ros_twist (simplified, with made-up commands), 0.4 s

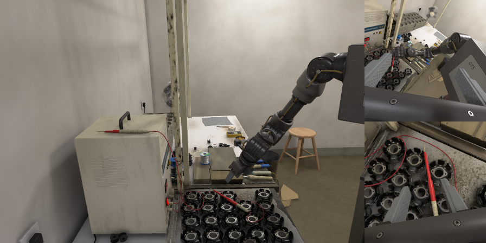R 349 -484 168, -3 -54 -84, -100 8 -1, 52. L 424 39 720, -36 -87 -32, -93 30 23, 110. Camera 1141 86 734, -64 -71 -30, -73 68 -5

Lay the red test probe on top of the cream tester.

right_twist: {linear: {x: -0.005, y: 0.004, z: -0.005}, angular: {x: 0.00, y: 0.02, z: -0.03}}
right_gripper: {position: 0.052}
left_twist: {linear: {x: 0.000, y: 0.000, z: 0.000}, angular: {x: 0.00, y: 0.00, z: 0.00}}
left_gripper: {position: 0.110}
